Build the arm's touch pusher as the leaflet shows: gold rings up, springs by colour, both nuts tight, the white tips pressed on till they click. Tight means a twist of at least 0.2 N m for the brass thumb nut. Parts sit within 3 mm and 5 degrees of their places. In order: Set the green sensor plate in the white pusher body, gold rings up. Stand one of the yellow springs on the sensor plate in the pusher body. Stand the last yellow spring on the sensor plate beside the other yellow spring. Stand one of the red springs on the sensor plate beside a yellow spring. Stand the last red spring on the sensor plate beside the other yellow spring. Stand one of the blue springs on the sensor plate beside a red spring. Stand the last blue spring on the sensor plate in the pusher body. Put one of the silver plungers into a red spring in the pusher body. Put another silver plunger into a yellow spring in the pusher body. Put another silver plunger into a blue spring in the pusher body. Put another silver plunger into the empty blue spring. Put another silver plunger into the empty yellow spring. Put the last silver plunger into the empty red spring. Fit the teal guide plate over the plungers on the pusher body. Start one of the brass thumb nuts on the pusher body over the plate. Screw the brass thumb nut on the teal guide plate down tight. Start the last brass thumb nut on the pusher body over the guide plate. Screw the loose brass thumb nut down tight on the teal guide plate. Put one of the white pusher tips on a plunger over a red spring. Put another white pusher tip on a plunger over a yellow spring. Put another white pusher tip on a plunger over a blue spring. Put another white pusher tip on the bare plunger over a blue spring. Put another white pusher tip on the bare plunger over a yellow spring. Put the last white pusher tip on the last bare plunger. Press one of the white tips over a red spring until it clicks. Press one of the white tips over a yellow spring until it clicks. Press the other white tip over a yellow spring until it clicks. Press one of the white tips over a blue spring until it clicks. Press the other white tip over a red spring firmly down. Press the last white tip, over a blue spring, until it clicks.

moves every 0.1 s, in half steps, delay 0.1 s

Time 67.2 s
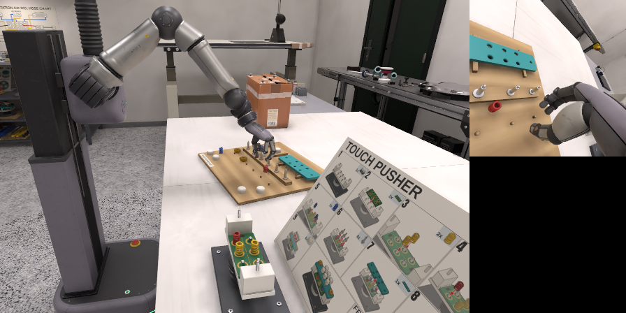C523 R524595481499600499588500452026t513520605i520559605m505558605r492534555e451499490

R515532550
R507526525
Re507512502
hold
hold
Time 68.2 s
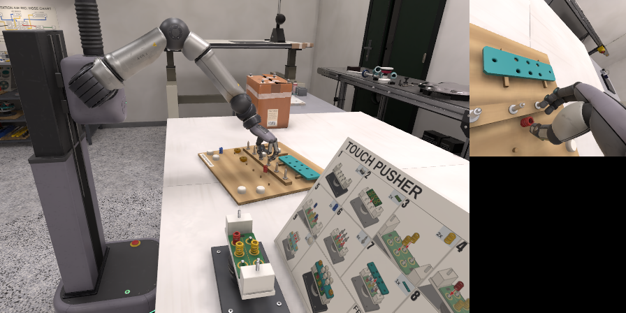C523 R527601490499600500588500452026t513520605i520559605m505558605r492534555e453505492

R498548494
R497544499
R498528501
hold
hold
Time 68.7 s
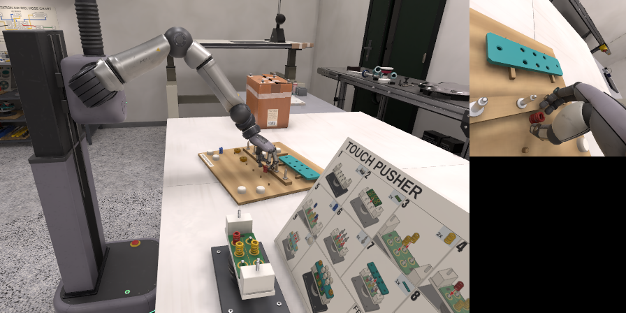C523 R527610489500600500588500452026t513520605i520559605m505558605r492534555e455511496

hold
hold
R498500501
hold
R497502499
Ri500500501
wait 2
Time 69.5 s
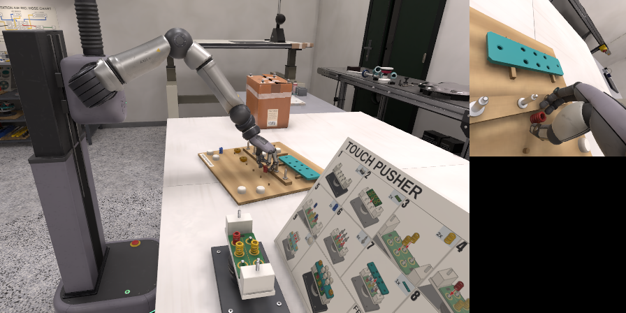C523 R527610489501600500588499452026t513520605i520559605m505558605r492534555e455511497

Rt500506500i500494500m500495500
Rt500505500i500493500
Rt500505500i500492499m500495500
Rt500505500m500495500
Rt500504499i499494498m500498499
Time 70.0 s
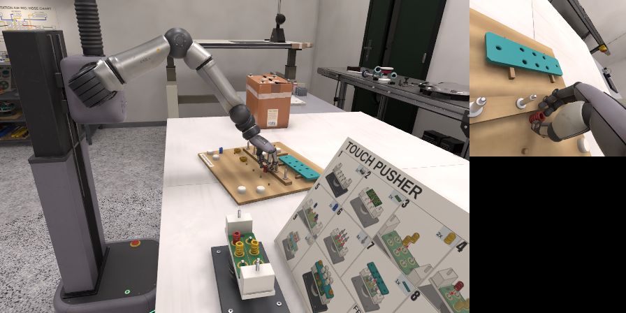C523 R527609489501600500588499452016t513525605i521555606m505553605r492534555e455511497

Rt501508498i498492498m500497499r500500498
Rt501508497i498492498m500497498
R496502501t500506498m500497499r500500497
R496494501
R496480501r500500498
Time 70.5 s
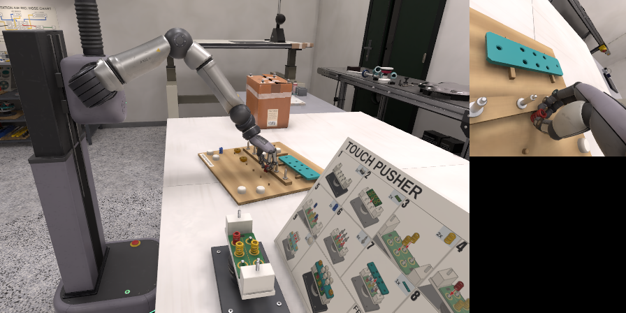C523 R527609489501600500588499452009t513530603i520553606m505550604r492534553e455511497

R497458491t501504499m500499500r500500498
R494438470t501504499i500496499m500500501r500500498
R489438440500502500500r500501498
R487452409
R486468388m500499499r500501499
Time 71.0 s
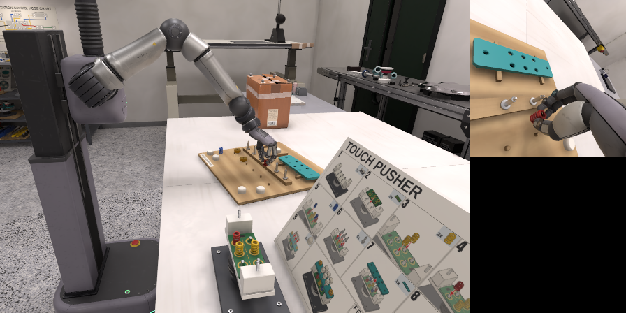C523 R526600482501600500588500452009t512529604i520551605m505550605r492534550e452501490

R484478378
R482480377500502500500t502506499i499495499m500498499
R481478375r500501499
R481478375498502501500t502507498
R481478375498502501500r500501499
